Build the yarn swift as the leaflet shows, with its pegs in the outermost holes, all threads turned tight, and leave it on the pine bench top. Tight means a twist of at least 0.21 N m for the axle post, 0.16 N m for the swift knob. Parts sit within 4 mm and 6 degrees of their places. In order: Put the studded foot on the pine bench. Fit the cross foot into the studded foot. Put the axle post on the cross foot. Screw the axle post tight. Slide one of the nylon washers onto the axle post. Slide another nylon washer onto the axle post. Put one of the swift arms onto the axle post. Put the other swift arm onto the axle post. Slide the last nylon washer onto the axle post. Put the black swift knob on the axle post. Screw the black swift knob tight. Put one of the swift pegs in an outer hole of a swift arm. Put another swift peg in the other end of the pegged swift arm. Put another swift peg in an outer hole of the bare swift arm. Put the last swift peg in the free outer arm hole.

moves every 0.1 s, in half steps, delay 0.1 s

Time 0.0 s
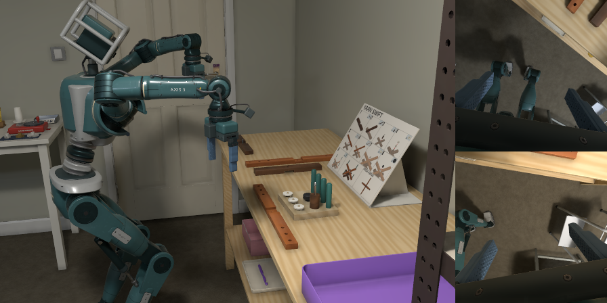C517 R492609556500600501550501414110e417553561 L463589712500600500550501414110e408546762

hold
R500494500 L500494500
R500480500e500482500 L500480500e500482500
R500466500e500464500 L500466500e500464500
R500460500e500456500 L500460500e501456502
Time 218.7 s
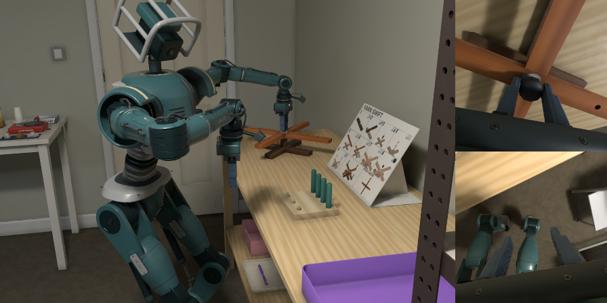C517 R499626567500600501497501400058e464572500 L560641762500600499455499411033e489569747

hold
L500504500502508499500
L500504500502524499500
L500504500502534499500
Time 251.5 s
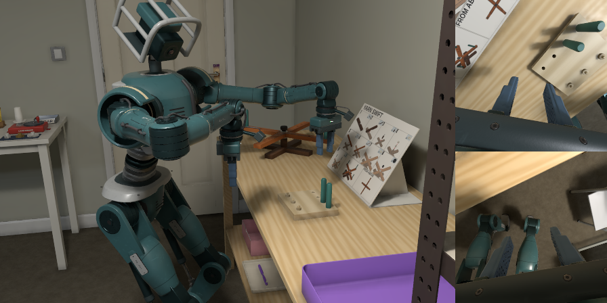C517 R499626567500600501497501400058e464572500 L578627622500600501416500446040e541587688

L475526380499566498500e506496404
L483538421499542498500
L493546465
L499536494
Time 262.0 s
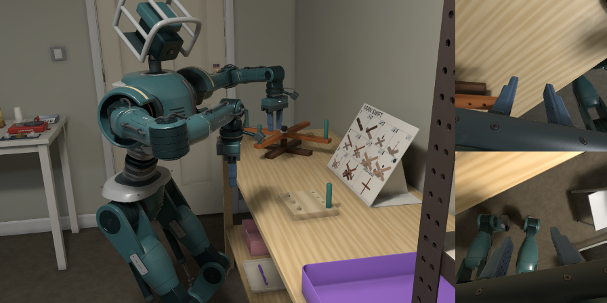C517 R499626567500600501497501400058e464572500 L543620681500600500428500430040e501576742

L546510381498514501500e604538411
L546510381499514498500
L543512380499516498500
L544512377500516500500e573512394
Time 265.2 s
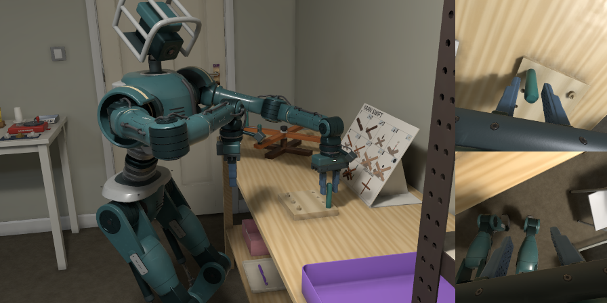C517 R499626567500600501497501400058e464572500 L576648591500600499407500463029e539592656

hold
hold
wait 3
L500490500
L500478500
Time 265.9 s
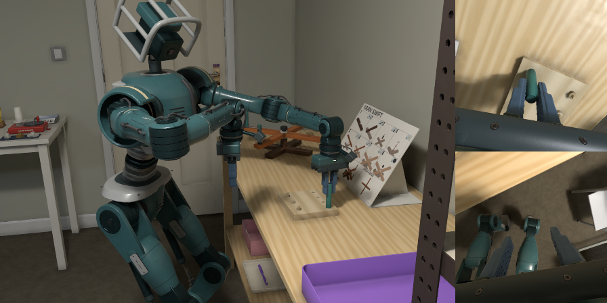C517 R499626567500600501497501400058e464572500 L576648591500600500407500463017e539592656

L500464500
L500456500
L500442500
L501434502
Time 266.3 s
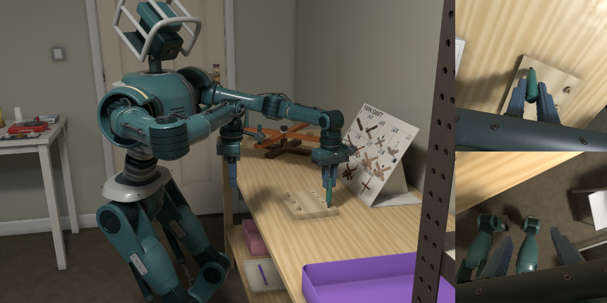C517 R499626567500600501497501400058e464572500 L576642590500600499407500463017e540590657

L500426500
L500432500
L500458500
L500484500
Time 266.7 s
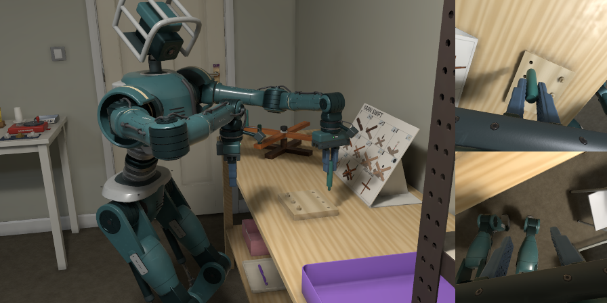C517 R499626567500600501497501400058e464572500 L576628591500600499407500463017e541583657

hold
hold
B499501499
B496505496
B492510490
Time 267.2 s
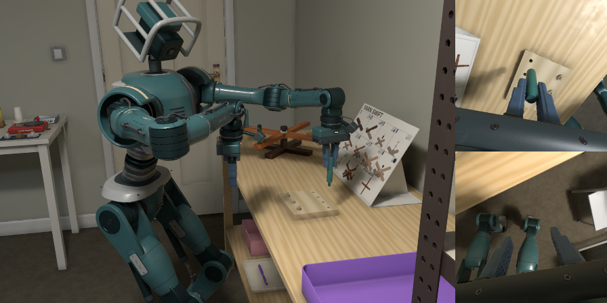C517 R499626567500600501497501400058e464572500 L576626591500600500407500463017e541582656

B488516485
B484522480
B480527476
B477531472
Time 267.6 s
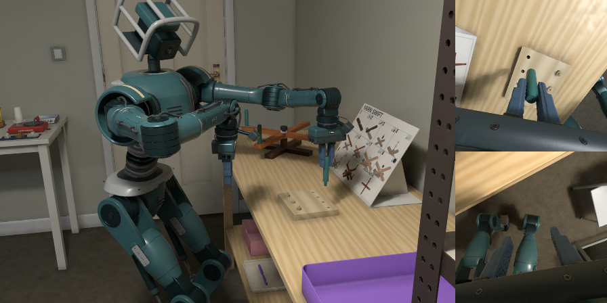C517 R495626572500600501493501400058e457572506 L573626592500600500406500467017e540582659

B475534469
B474536468
B472538466
B471539464
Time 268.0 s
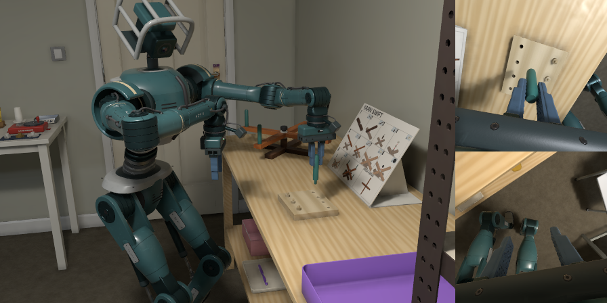C517 R486626583500600501484501401058e442572521 L565626597500600500403500475017e538582666

B472538464
B473538465
B474537467
B475534470
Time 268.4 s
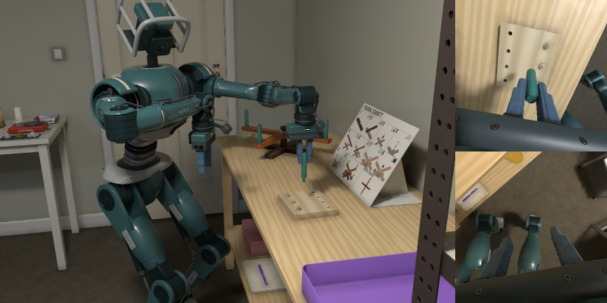C517 R476626597500600501474501403058e427572540 L557626603500600500401500485017e537582675

B477530473
B480525476
B484521480
B488516485
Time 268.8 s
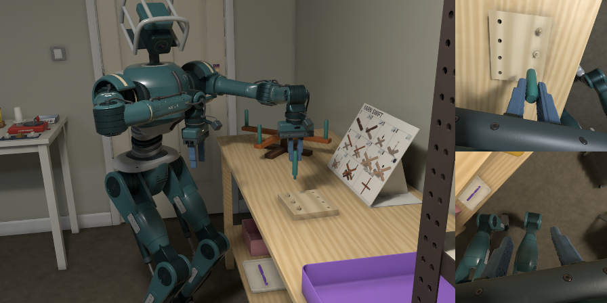C517 R470626609500600501467501406058e416572556 L550626608500600500400500493017e536582682

B492511490
hold
hold
hold
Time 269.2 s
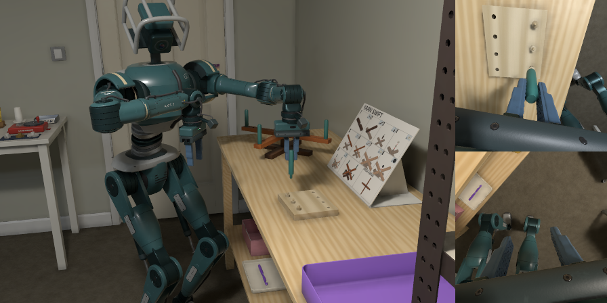C517 R468626614500600500464501407058e412572563 L548626611500600499400500497017e537582684

hold
hold
hold
hold
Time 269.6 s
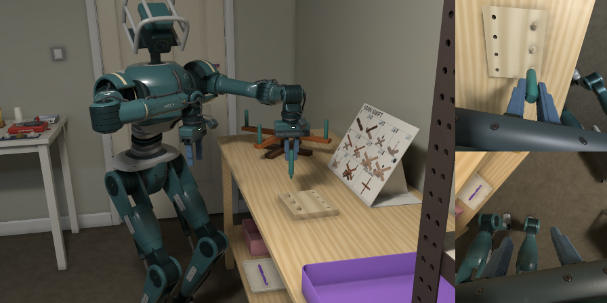C517 R468626614500600501464501407058e412572563 L548626610500600500400500496017e537582684

L506498528500496500500
L514496561500492500500
L522496597500488500500
L525494616500484500500
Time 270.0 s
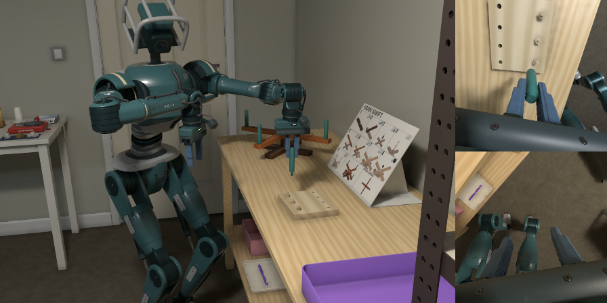C517 R468626614500600501464501407058e412572563 L550625618500600499400500493017e540584690

L528492626500482500500
L528492630501484502500e525506625
L528494630501484502500e516496625
L527494628503482501500
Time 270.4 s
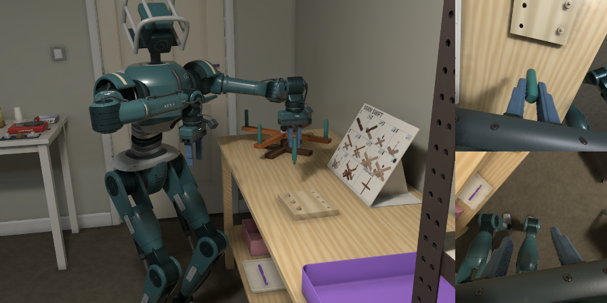C517 R468626614500600501464501407058e412572563 L556624644500600499402500481017e547586715

L527494628503482501500
L528492630501484502500
L529494632500484500500
L528494630500482500500
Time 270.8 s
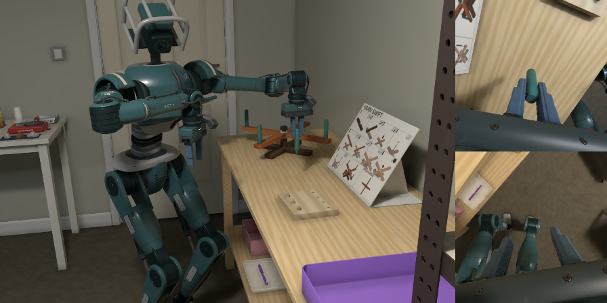C517 R468626614500600501464501407058e412572563 L562623671500600499405500469017e547585740

L526492626502482499500
L526492626503484501500
L527494628501484502500
L527494628500484500500
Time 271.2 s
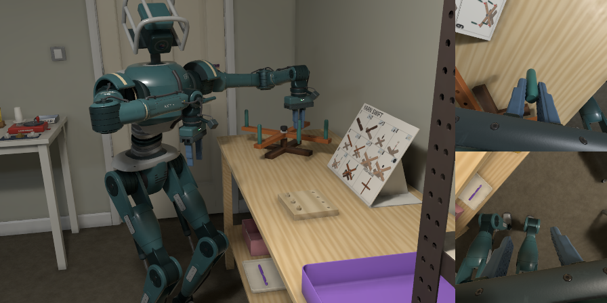C517 R468626614500600501464501407058e412572563 L568621698500600500409500458017e539582763

L528492626500484500500
L529492627502482499500
L528494626502482499500
L527494628502482499500
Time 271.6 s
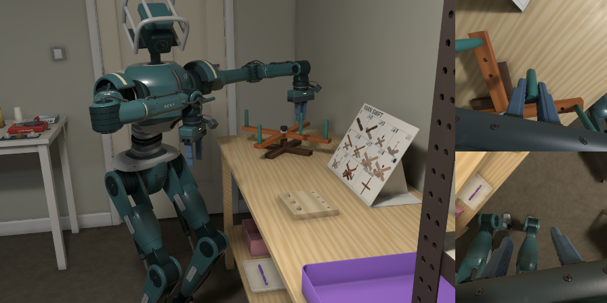C517 R468626614500600501464501407058e412572563 L574620724500600500415500447017e527576780

L526494626500484500500
L527494628500484500500
L527494628500484500500e464490526
L526494626502484499500e471492518
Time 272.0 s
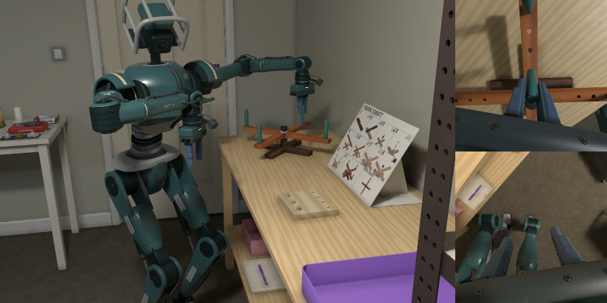C517 R468626614500600501464501407058e412572563 L580619751500600499422500437017e516569789

L529492627502482499500e483496511
L526494626503482501500
L529492627500482500500
L528496630500484500500
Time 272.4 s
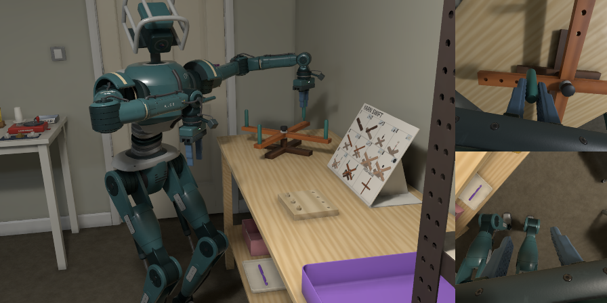C517 R468626614500600501464501407058e412572563 L586617777500600500431500428017e512569792

L529496627502484499500
L527502619502484499500
L518522581502488499500
L509540538
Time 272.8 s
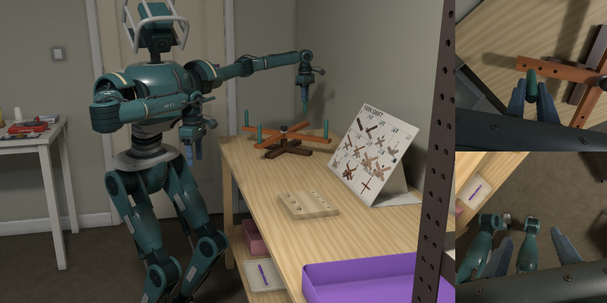C517 R468626614500600501464501407058e412572563 L591617803500600499440499420017e517570789

L504530512
hold
hold
L501500497
hold
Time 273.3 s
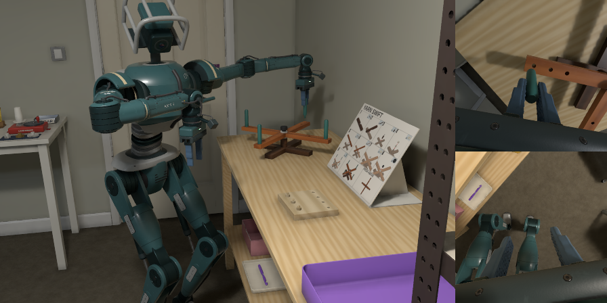C517 R468626614500600501464501407058e412572563 L592622805501600500440500420017e518571788

hold
L501502497
hold
hold
hold
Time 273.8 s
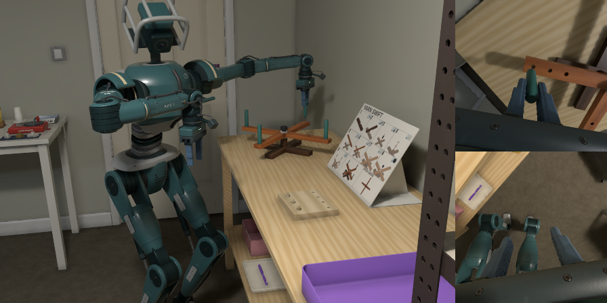C517 R468626614500600501464501407058e412572563 L592622805501600500440500420017e518571787

L502506495
L502514490
L500518491
L499516498
L500512500
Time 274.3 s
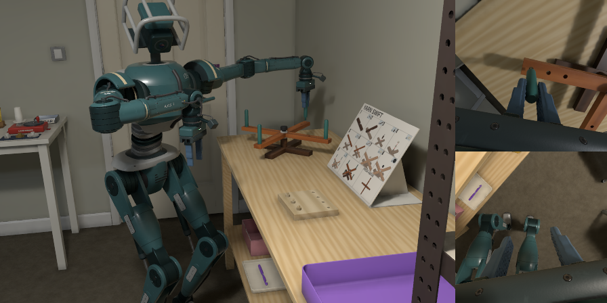C517 R468626614500600501464501407058e412572563 L592625803500600500440500420017e518571788

L500510500
L500508500
L500508500
L500508500
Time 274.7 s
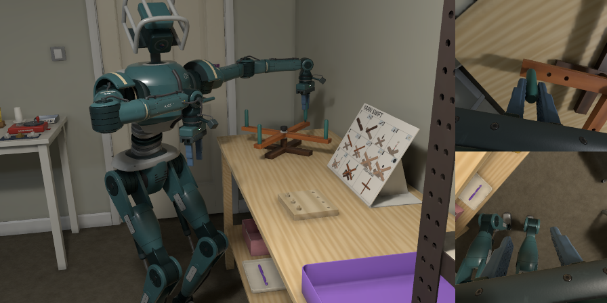C517 R468626614500600501464501407058e412572563 L592627804500600500440500420017e518571788

L500508500
hold
L500502500
hold
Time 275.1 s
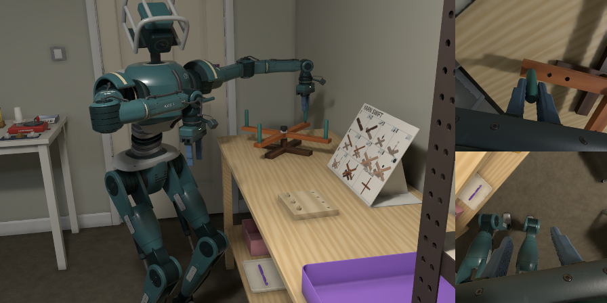C517 R468626614500600501464501407058e412572563 L592628804501600500440500420017e518571788

hold
hold
hold
hold
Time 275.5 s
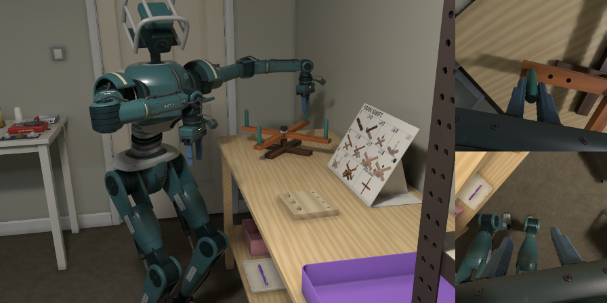C517 R468626614500600501464501407058e412572563 L592629804500600500440500420017e518571788

L501500502
hold
hold
hold
L500502500
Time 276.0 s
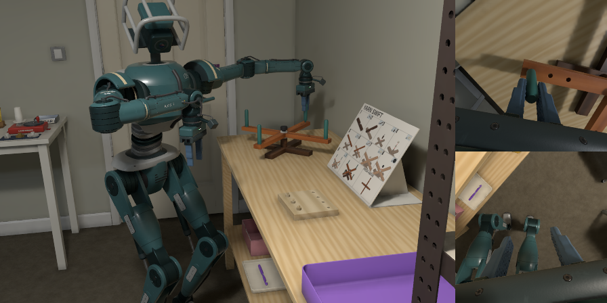C517 R468626614500600501464501407058e412572563 L592629804500600500440500420017e518571788

L500506500
L498508501
L500508500
L500506500
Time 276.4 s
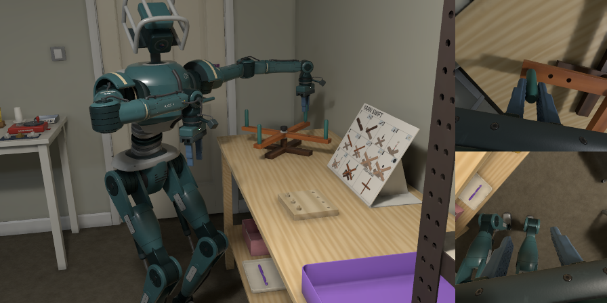C517 R468626614500600501464501407058e412572563 L592630804500600500440500420017e518571788

L500504500
hold
hold
hold
L500500500500500500523
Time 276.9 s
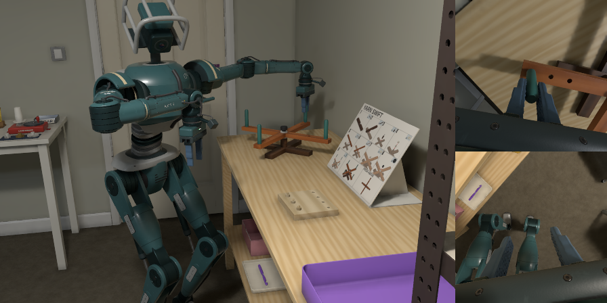C517 R468626614500600501464501407058e412572563 L592630804500600500440500420017e518571788

hold
hold
hold
hold
